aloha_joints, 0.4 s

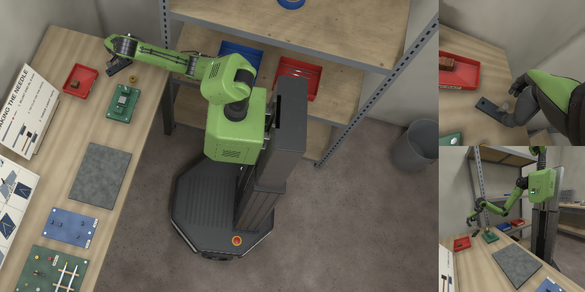R joints 18 29 108 -102 42, 512 -380 87, -5 -5 -100, 69 -72 0, 52, tips 15 13 124, 24 80 126, 6 81 126, -10 40 66. Torso joints 679. Base. Camera 130 606 1774, -3 -36 -93, -99 -9 7
[0.314, 0.500, 1.882, -1.773, 0.730, 0.54, 0.015, 0.013, 0.124, 0.024, 0.080, 0.126, 0.006, 0.081, 0.126, -0.010, 0.040, 0.066, 0.679, 0.000, 0.000, 0.000]

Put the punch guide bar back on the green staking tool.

[0.207, 0.480, 1.798, -1.568, 0.815, 0.36, 0.015, 0.022, 0.125, 0.024, 0.070, 0.126, 0.006, 0.070, 0.126, -0.010, 0.040, 0.066, 0.679, 0.000, 0.000, 0.000]
